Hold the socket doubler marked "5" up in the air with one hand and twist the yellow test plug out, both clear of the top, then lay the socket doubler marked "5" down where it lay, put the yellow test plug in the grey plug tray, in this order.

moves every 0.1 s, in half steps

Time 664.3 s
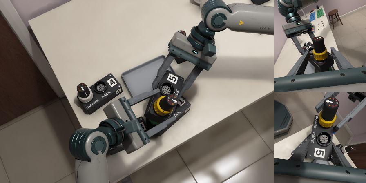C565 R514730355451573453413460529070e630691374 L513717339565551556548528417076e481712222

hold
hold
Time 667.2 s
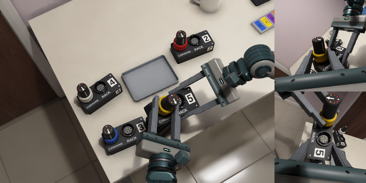C565 R522734345421558479458474587070e655717344 L513715341508523597590540483049e512747205

L498490496
R502496495496506502500 L503484496504492500500e501500502
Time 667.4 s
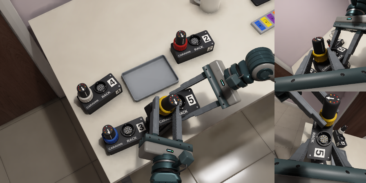C565 R522734344420557480461475589070e656718342 L513714340504522597591540488049e514748205

L505476497e505498509
L510466497e509498513
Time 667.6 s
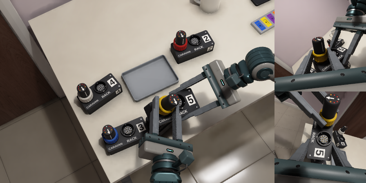C565 R522734344420557480461475589070e656718342 L513714340503522597591540488049e512747205

L516456496e507496517
L518452495e508496519
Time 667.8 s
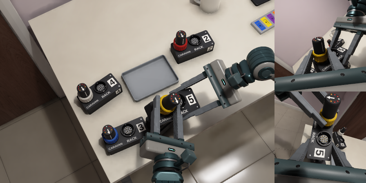C565 R522732344419554479461475588070e657719341 L514712340502523597590541488049e511747206

L516456496e512500514
hold
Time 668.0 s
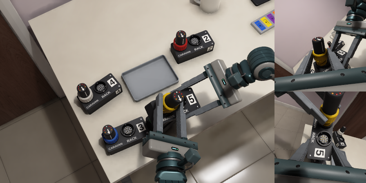C565 R522734344420556481462476589069e657719341 L515708340501521598591541490049e510746207

R499508498501506497490
R501496497500502500490
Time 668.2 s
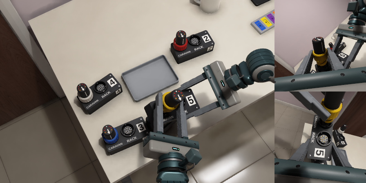C565 R522735344420556482463476590070e656719341 L516707340501520598591540491049e512747207

R501496497500502500490
hold
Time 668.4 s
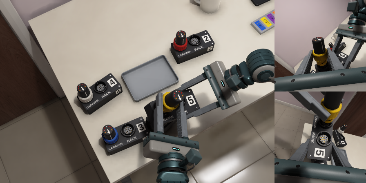C565 R522734344420557482463476590070e656719341 L516707340501520598591540491049e512747207

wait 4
R503496496
R503498496
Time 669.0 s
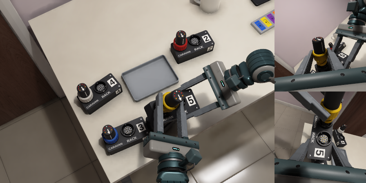C565 R522735344420557482463476590070e656719341 L516707340501520598591540491049e512747207

R503498496501498502500
hold
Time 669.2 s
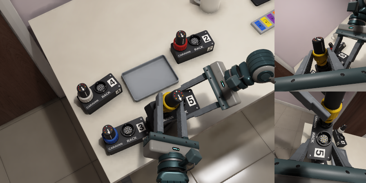C565 R522735344420557482463476590070e656719340 L516707340501520598591540491049e512747207

hold
hold
R511500508501500497500 L497498499
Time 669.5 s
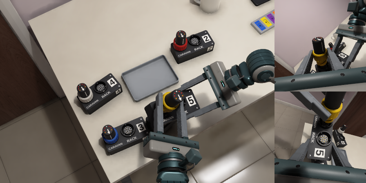C565 R522735344420557482463476590070e656719340 L516707340501520598591540491049e512747207

R525506521501496493500 L494498501499500498500
R549518544500492487500 L484498509495502496500e498492517
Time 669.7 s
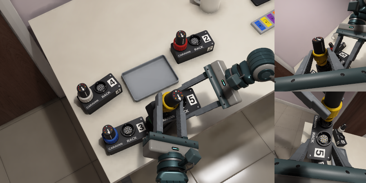C565 R523735345420557482462476589070e657718341 L515707340501520598591540491049e512746208

R568530563498488480500 L475498513493502490500e492486523
R584538580497486477500 L464504522491502487500e479478525
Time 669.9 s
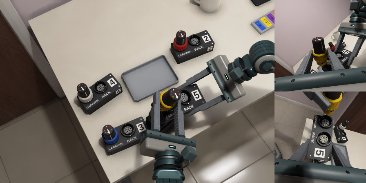C565 R527737349423561479459478588070e659714342 L514707341502521598592538490049e512745209

R592540586497484474500 L457512526490502485500
R597540591497484474500 L451524527490502485500e477476521
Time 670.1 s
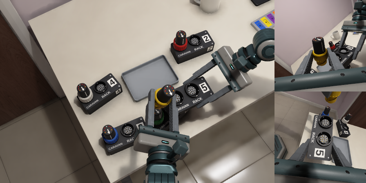C565 R536742358430567474452483586070e661709345 L510708344504525597594533488049e509743211

R600540592498484471500 L453536526490502485500e485482519
R600540592498484471500 L456548524490502485500e490486515
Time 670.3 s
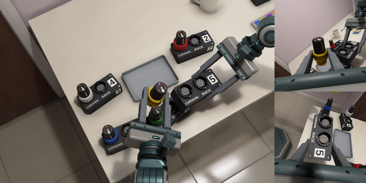C565 R544745366437572470447488584070e662705347 L506711347506528596595528486049e507742213

R597542591498484471500 L460554522491502487500e487488509
R590554583499484473500 L460558519491502487500
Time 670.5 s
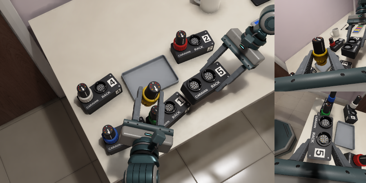C565 R553749374445577467442493581070e662701350 L502716349508530595596524484049e506741213

R578570572499486478500 L462560518492502489500
R553588547500492484500 L466558516492502489500
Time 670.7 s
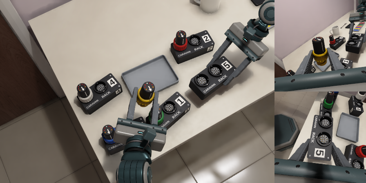C565 R558753379450579465439497579070e660698353 L500720350509532594596520483049e505740213

R529596525 L470554516493502490500
R513586507 L474544514493502492500
